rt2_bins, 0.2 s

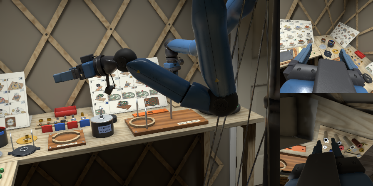R 628 -422 116, 0 0 -100, -13 -99 0, 34. L 481 403 341, 89 41 -21, 42 -91 0, 94. Base. Camera -379 986 531, 65 -72 -26, -75 -66 -7

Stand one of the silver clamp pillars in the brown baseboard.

0 128 129 123 128 128 135 163 128 128 128 128 128 128 0 128 128 128
